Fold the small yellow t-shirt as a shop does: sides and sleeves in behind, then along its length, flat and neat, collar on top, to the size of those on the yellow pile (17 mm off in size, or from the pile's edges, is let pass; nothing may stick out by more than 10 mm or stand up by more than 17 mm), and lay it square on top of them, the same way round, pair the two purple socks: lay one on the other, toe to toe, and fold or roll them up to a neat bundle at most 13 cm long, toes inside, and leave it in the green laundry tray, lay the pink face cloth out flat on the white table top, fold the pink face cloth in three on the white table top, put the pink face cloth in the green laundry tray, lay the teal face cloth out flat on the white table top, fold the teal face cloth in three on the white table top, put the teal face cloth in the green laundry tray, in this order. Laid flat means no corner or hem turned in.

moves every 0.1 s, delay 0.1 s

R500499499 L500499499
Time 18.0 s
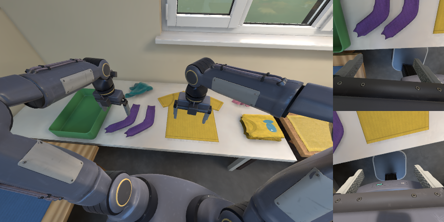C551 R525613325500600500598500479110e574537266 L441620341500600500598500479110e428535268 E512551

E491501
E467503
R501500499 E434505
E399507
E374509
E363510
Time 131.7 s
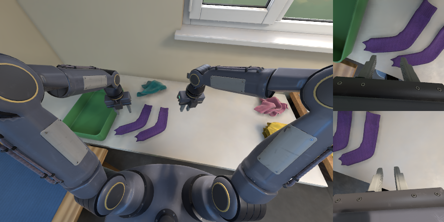C555 R523634341485599506597514521024e578541284 L444642342500600500598500520052e432535281 E503555

R494500503500502499500 L499499498500505500497
R489500505500503499500 L498500497500507500500
R485501506500503499503 L497501496500510500500
R482502508500504499500 L496501496500512500500
R480503510500505498500 L495501496500514500500
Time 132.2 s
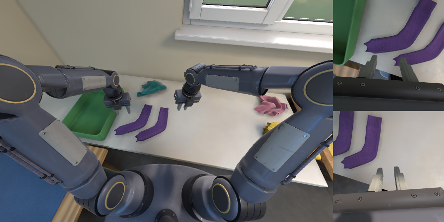C555 R519634343486599506598513518024e575542287 L443642342500600500599500510049e432535280 E503555

R479504511500506498500 L495502496500514500500
R479506511500506498500 L495503496500515500500
R479507510500505499500 L496504496500515500500
R480508510500505499503 L496505496500514500497
R480508509500505498500 L496505496500514500500
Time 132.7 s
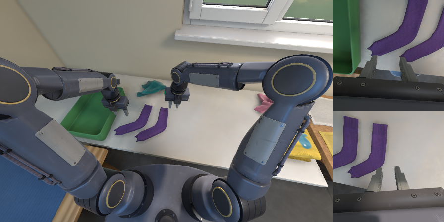C555 R508637349490599507599509508027e566545296 L440644340500600500599500484049e430536280 E503555

R480509510500506498500 L496506496500515500496
R480510510500506499500 L496506496500515500500
R481511509500505499500 L496507497500514500500
R481512509500505498500 L497508497500514500500
R481512509501505498503 L497508496500514500500
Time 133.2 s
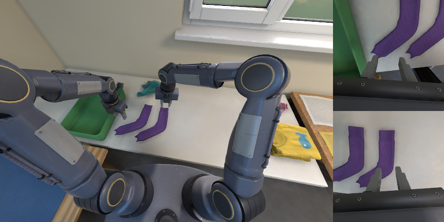C555 R498642355494600507600507498030e555550304 L438647339500600500591500459045e428537280 E503555

R481513510501506499500 L497508496501515500500
R482514510500506499504 L496509497501515500497
R482514510500505498500 L497510497500514500500
R481515510500505498505 L497510497500514500500
R482515509500505499500 L497510496500514501500
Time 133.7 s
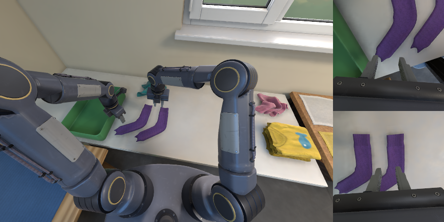C555 R488650360498600507599503489030e543557310 L436652337501600500577500437045e427538283 E503555

R482515508500505499500 L497511496500515501495
R483515509500505499500 L497511497500515500500
R482516509500505499500 L497511498500514500500
R483517509500504499500 L498514497500512500500
R483519509 L498517497500511500500
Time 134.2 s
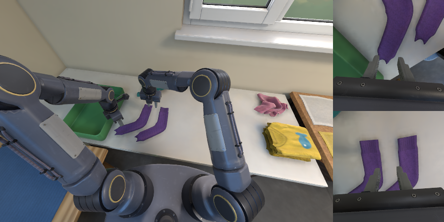C555 R478658365501600506598500479035e531567315 L434658336500600500558500419040e425540286 E503555

R483522509501500500500e484527510 L497521497500511500500
R484525508 L498525498500511500497
R486525508 L499526498500510500500
R488522507 L499522498501509500500
R491517504 L499517498501507500500
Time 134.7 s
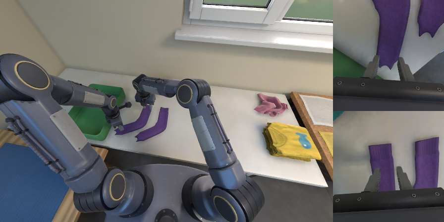C555 R469670370502600507598500478035e522580319 L433670335500600499541499409040e424545294 E503555

R493511502 L499512498500504500500
R497505501 L500505499500502500500
hold
L501499499
hold
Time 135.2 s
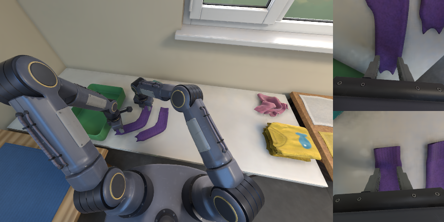C555 R466676372502600507598500478035e519586319 L432676335501600500534500406037e423548298 E503555

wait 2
R501500499 L501500499
R500502499 L501502499
R501504499 L501504499
R501505499 L500505499
R501505499 L500505499
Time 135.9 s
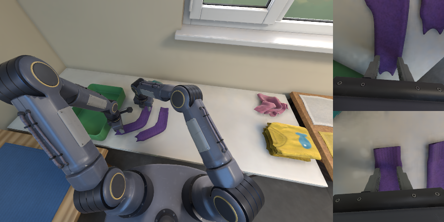C555 R466677372502600507598500478035e518586320 L432677335501600500534500406037e423549299 E503555

R501505499 L501504499
R501504499 L501504500
R501504499 L501504500
R501504499 L501505499
R501505499 L501505499
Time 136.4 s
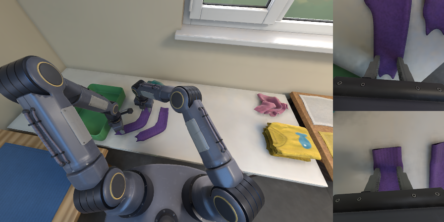C555 R466680372502600507598500478035e518588320 L432680335501600500534500406037e423551302 E503555

R501504499 L501504499
R501499499 L501499499
hold
hold
hold
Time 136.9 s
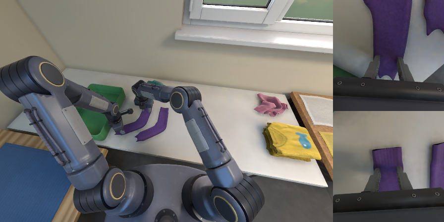C555 R466680372502600507598500478035e518588320 L432681335501600500534500406037e423551302 E503555

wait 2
L501500499
R501501499
L501501499
R501502499
R501502499500500500494 L501501499500500500492
R501502499
hold
R501503499 L501502499
hold
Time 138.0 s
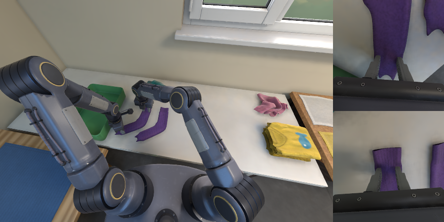C555 R466681372502600507598500478029e518589320 L432681335500600500534500406029e423551303 E503555

hold
R501502499500500500492 L500501499500500500492
hold
R501503499
hold
R501502499500500500493 L500502499500500501493
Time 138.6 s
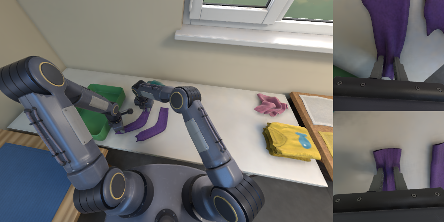C555 R466681372501600507598500478021e518589320 L432681335501600500534500406021e423551303 E503555

hold
R501502499500500500497
R501503499 L501501499
R501503499500500500494 L501501499500500500493
R501502499500500500494 L501502499500500500493
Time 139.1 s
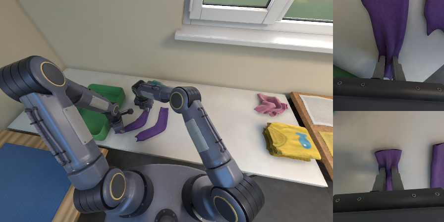C555 R466681372501600507598500478012e518589320 L432681335500600500534500406015e424551303 E503555

hold
L500501499
L500501499500500500495
R502503498
hold
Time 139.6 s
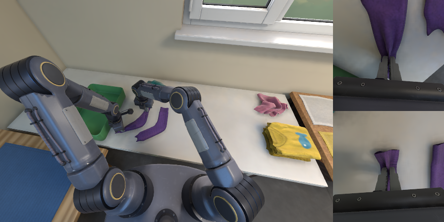C555 R466681372501600507598500478005e518589320 L432681335500600500534500406004e424551303 E503555

L501502499
R501502499
hold
R501503499
hold
L500501499
hold
L501502499
hold
R502502499
hold
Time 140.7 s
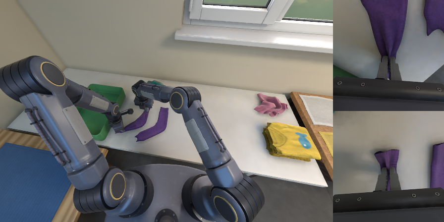C555 R466681372501600507598500478005e518589320 L432681335500600500534500406004e424551303 E503555

hold
R501503499 L500501499
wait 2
L501502499
R501502498
hold
R502503499
hold
L500501499
hold
R501502499
L501502499
hold
R502503499
L500501499
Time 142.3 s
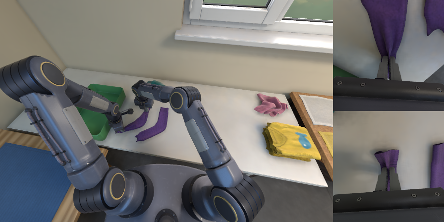C555 R466681372501600507598500478005e518589320 L432681335500600500534500406004e424551303 E503555

hold
hold
L501502499
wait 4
L500501499
hold
R501502499
L501502499
hold
R502503499
hold
hold
hold
L500501499
hold
L501502499
hold
hold
R502502499 L500501499
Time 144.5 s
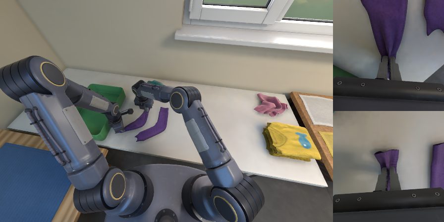C555 R466681372501600507598500478005e518589320 L432681335500600500534500406004e424551303 E503555

R502499499 L501498499
R502494499 L501494499
R502488498 L502487498500499500500
R503483498 L503482498
R504480498500499500500 L504480498
R506480498 L505481498
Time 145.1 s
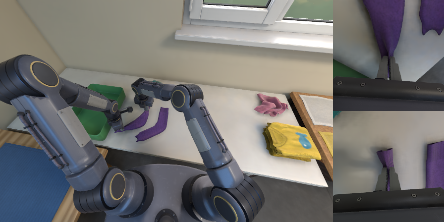C555 R467676372502600507598500478004e519586319 L433675335500600500535500406004e424548299 E503555

R507482498 L507483498500499500500
R509486497500499500500 L510485497
R512488497 L513488496500498500500
R515489497500498500500 L517489495
R518490496 L520490493499498500500
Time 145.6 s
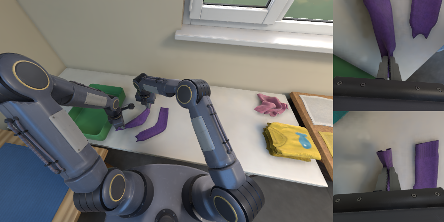C555 R471668371501600507598500480004e523579318 L438668334500600500537500407004e425544293 E503555

R520491495500498500500 L522491492
R520493495 L523493493500498500500
R520495495500498500500 L523495493500498500500
R519498495 L522498493500498500500
R519499496500498500500 L521500493500498500500
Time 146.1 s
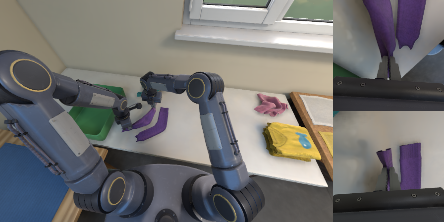C555 R481665369501600507599500483004e531571317 L448664331500600500539500408004e429541291 E503555

R519500496 L521501493500498500500
R519501496500498500500 L521501493500498500500
R518502495500498500500 L521502494500498499500
R518504495500498500500 L520503494500498499500
R517504496 L519504494
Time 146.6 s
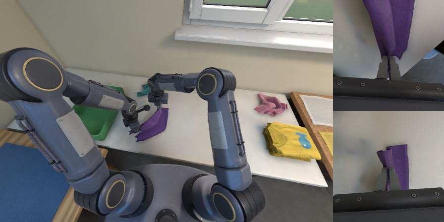C555 R490666367501600507599500486004e538567317 L459665328501600500543499410004e435540292 E503555

R514504497500498500500 L516505495500499500500
R511503497 L513504496500499500500
R508503498 L509503497
L505501497
hold
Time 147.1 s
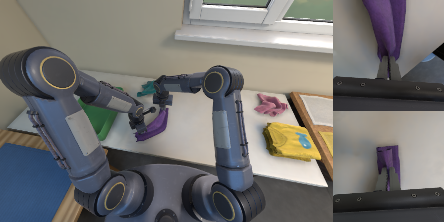C555 R496668366501600507599500488004e542566316 L466668326501600499544499410004e440541295 E503555

hold
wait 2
R501497498e504501501 L501497499
R502495497 L502495498
R504492497 L503492497
R505490497 L504491496
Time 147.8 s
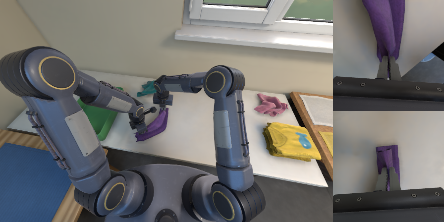C555 R496667366501600507599500488004e543566316 L466667326501600500544499410004e440541295 E503555

R506490496 L506491495
R508492494 L508492494
R510495492 L510495493
R511498492 L511498492
R512500491 L512500491
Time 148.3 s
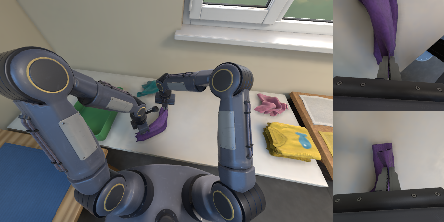C555 R499663364501600507599500488004e547562314 L469663323501600500544499410004e441539291 E503555

R511501492 L511501492
R508503494 L507504494
R503506498 L503507497
R500510500 L500510500500499500500
R498513501 L498512501
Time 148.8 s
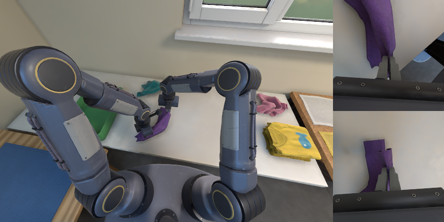C555 R504664361501600507599500488004e549560313 L474665320501600499544499410004e444539293 E503555

R496512501 L496512502
R494510502 L495510503
R493509504 L493509504
R493508505 L492508504
R493508504 L492509504
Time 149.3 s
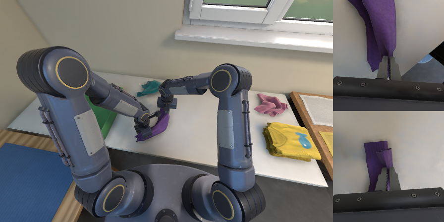C555 R501671362501600507599500488004e546564316 L472670322501600499544499410004e446542298 E503555

R493509504 L493509504
R493510504 L493509504
R494510504 L493509503
R495508503 L495509503
R496507502 L496508503
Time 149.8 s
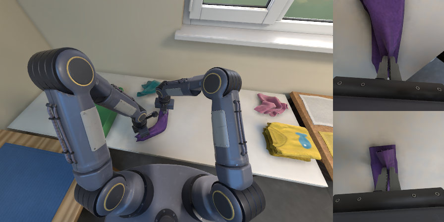C555 R498676365501600506599500488004e542569318 L468676324501600499544499410004e446545302 E503555

R497505501 L497506502
R498504501 L498503501
L499501500
L500500499
R500499499
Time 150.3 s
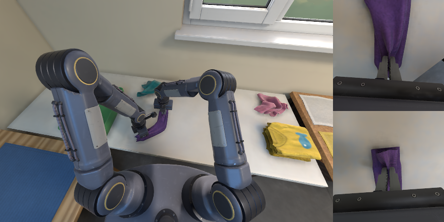C555 R496679366501600507599500488004e540572320 L466679326501600500545499410004e446547305 E503555

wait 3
R500501499 L500501499
R500503499500500500516 L500503499500500500517
hold
hold
R501500499
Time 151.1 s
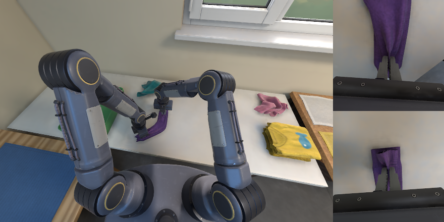C555 R496680366501600506599500488004e540572320 L466679326501600499544499410004e446548306 E503555

hold
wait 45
R500499499500500500520 L501500499500500500520
hold
hold
hold
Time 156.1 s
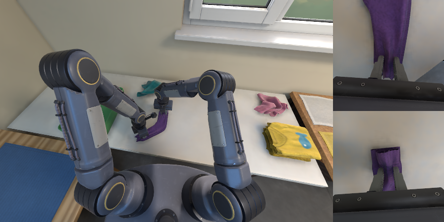C555 R496680366501600506599500488020e540572320 L466680326501600499545499410027e446548306 E503555

L500499499
hold
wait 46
R501497499 L500497499
R501493499 L500493499
R500489499 L501489499
